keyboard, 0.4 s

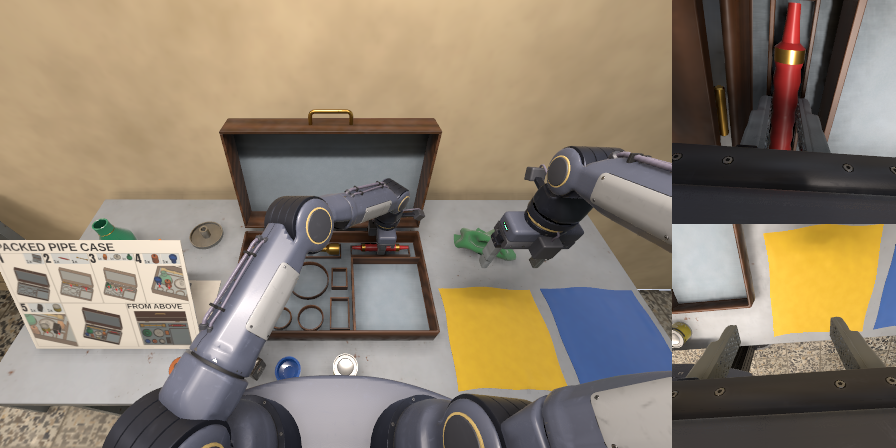R 332 498 303, 0 100 0, 100 0 0, 87. L 134 763 515, 0 100 0, 0 0 -100, 23. Base. Head 0 52. Camera 800, 0 79 62, 100 0 0

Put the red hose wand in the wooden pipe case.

L> f2 x7
